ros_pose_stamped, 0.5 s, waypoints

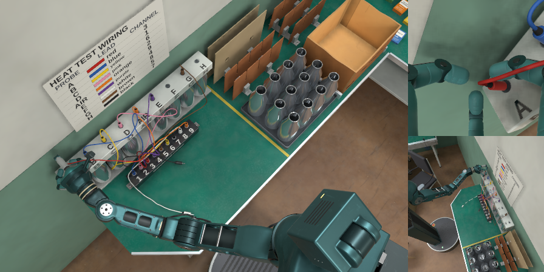R 817 124 279, 87 -18 -45, -44 9 -89, 29, tips 0 -18 135, 22 13 136, -22 13 136. Base. Camera 204 224 1505, 21 -33 -92, -84 -55 1
pose: {position: {x: 0.8170, y: 0.1239, z: 0.2785}, orientation: {x: -0.539, y: 0.660, z: -0.408, w: 0.328}}
gripper: {position: 0.0291}
thumb: {thumb_x: 0.0000, thumb_y: -0.0176, thumb_z: 0.1350}
index: {index_x: 0.0222, index_y: 0.0128, index_z: 0.1363}
middle: {middle_x: -0.0220, middle_y: 0.0127, middle_z: 0.1363}
base: {forward: 0.0000, left: 0.0000, turn_left: 0.000}

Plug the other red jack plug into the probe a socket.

pose: {position: {x: 0.8174, y: 0.1245, z: 0.2791}, orientation: {x: -0.539, y: 0.659, z: -0.408, w: 0.329}}
gripper: {position: 0.0229}
thumb: {thumb_x: 0.0000, thumb_y: -0.0211, thumb_z: 0.1365}
index: {index_x: 0.0157, index_y: 0.0098, index_z: 0.1375}
middle: {middle_x: -0.0158, middle_y: 0.0099, middle_z: 0.1376}
